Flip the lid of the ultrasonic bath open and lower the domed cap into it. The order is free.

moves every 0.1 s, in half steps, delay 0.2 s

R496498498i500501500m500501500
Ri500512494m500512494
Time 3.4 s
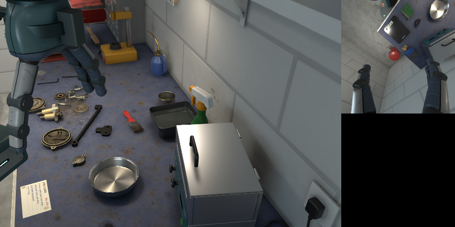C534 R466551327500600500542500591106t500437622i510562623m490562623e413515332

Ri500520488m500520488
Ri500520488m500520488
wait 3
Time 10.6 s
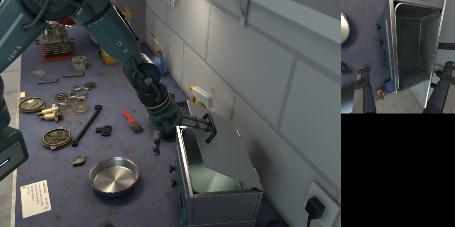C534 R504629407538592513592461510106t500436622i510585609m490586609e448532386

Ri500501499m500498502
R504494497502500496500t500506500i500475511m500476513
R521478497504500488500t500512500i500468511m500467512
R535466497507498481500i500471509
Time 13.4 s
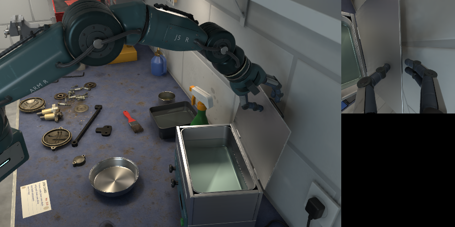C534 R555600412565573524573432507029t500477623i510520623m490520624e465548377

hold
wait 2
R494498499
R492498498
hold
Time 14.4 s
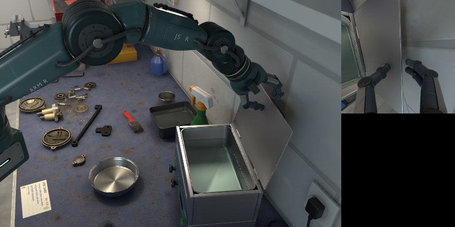C534 R555600412565572523573432508028t500478623i510521623m490520624e464547377

R452492503496504507500t500483500i500517500m500517500
R445504506495504509500t500489499m500512499
R444510510495506511500
R438514511494508512500
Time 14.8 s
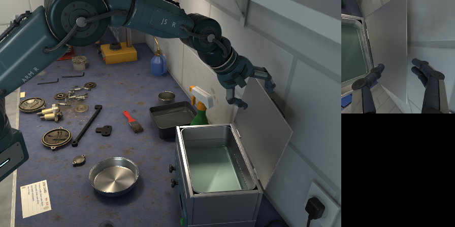C534 R544598412563575521575435508061t500462623i510537623m490537624e457538378

R434516511494508512500t500499500m500501500
R428516510494508512500
R422518512493508514500
R417522514492510516500
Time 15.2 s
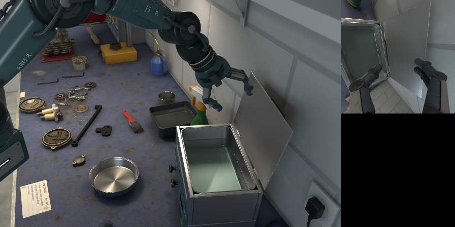C534 R531601415557581514581442506065t500460622i510539623m490539623e450532383

R412526518491510518500
R407530520493510519500
R402534522495512518500
R397540526495512518500
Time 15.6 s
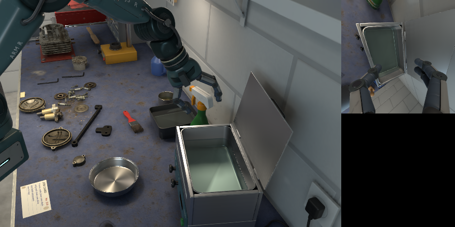C534 R512607419547588505588453503065t500460622i510539623m490539623e442528389

R395544530496512521500
R394550532497512519500
R393554534500512518500
R393558535500510518500
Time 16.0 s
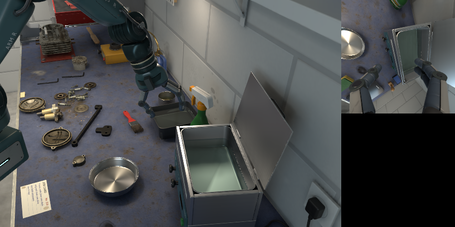C534 R490617425535594499594465495065t500460622i510539623m490539623e435527396

R394560536502510519500
R395560539503510517500
R394560536503512517500
R394562536503512517500
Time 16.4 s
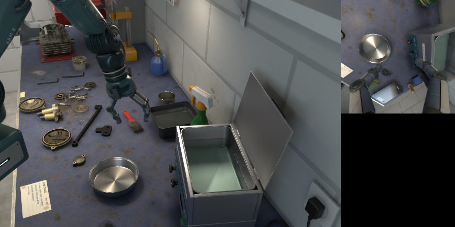C534 R469629432524597497596476488065t500460622i510539623m490539623e431529404

R397564535504510515500
R401568535504508515500
R409574535504508513500
R417580532504506513500
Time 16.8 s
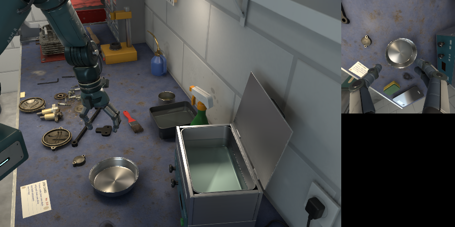C534 R444645442510599497597489480065t500460622i510539623m490539623e424537419

R425582529504506511500
R438582525503504508500
R450576519504502506500
R466560514
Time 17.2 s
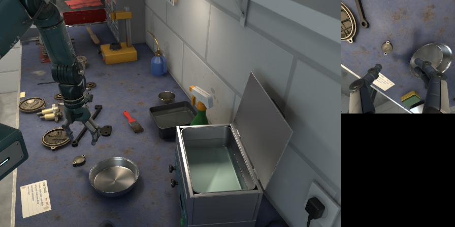C534 R427663449503600499597497475065t500460622i510539623m490539623e419551432

R479540507503500504500
R490520502
hold
hold
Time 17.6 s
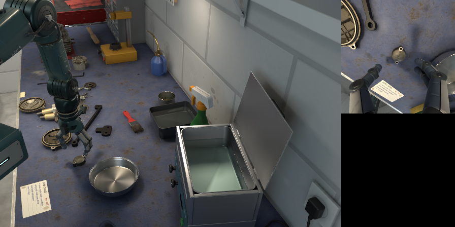C534 R421673451500600500597500475065t500460622i510539623m490539623e416560436

R502498496
hold
hold
R504498497
R506498496
